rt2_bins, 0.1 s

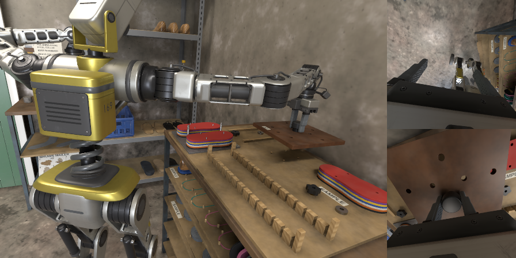R 293 -685 160, 0 0 -100, -89 -45 0, 39. L 331 269 235, 0 0 -100, 0 -100 0, 110. Base. Camera -613 -384 439, 93 11 -35, 15 -99 7

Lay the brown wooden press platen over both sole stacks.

0 130 133 129 128 128 116 187 128 128 128 128 128 128 0 128 128 128
